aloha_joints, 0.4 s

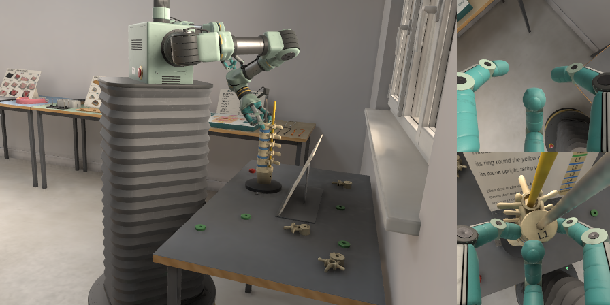R joints 98 10 -122 122 129 -128 -24, 389 -176 244, 20 -64 -74, -98 -10 -18, 36, tips 0 -25 135, 27 19 149, 18 -11 95. L joints 121 60 -109 123 100 -95 -144, 526 329 436, 57 15 -81, 49 -85 19, 48, tips 0 32 139, 38 -22 146, 18 11 95. Torso joints 447. Base. Camera -434 -1434 523, 46 85 -25, 89 -46 5
[2.108, 1.052, -1.909, 2.152, 1.740, -1.664, -2.508, 0.34, 0.000, 0.032, 0.139, 0.038, -0.022, 0.146, 0.018, 0.011, 0.095, 1.706, 0.177, -2.135, 2.136, 2.247, -2.232, -0.418, 0.25, 0.000, -0.025, 0.135, 0.027, 0.019, 0.149, 0.018, -0.011, 0.095, 0.447, 0.000, 0.000, 0.000]

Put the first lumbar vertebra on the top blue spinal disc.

[2.107, 1.052, -1.909, 2.153, 1.740, -1.664, -2.508, 0.34, 0.000, 0.032, 0.139, 0.038, -0.022, 0.146, 0.017, 0.011, 0.095, 1.706, 0.177, -2.135, 2.136, 2.247, -2.232, -0.418, 0.35, 0.000, -0.033, 0.139, 0.038, 0.021, 0.146, 0.018, -0.011, 0.095, 0.447, 0.000, 0.000, 0.000]
